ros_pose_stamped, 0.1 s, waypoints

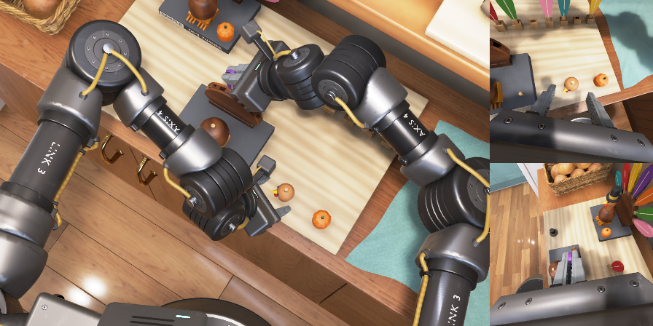R 574 124 205, 13 63 -77, 98 -20 0, 5. L 432 -9 81, 46 -34 -82, -60 -80 0, 58. Camera 137 -52 1278, 27 9 -96, 35 -93 1
right_pose: {position: {x: 0.5738, y: 0.1238, z: 0.2051}, orientation: {x: -0.728, y: -0.594, z: -0.266, w: 0.215}}
right_gripper: {position: 0.0050}
left_pose: {position: {x: 0.4324, y: -0.0090, z: 0.0810}, orientation: {x: 0.905, y: -0.300, z: 0.286, w: 0.094}}
left_gripper: {position: 0.0582}

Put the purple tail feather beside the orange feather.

right_pose: {position: {x: 0.5739, y: 0.1237, z: 0.1969}, orientation: {x: -0.726, y: -0.596, z: -0.266, w: 0.217}}
right_gripper: {position: 0.0000}
left_pose: {position: {x: 0.4323, y: -0.0094, z: 0.0814}, orientation: {x: 0.905, y: -0.298, z: 0.288, w: 0.095}}
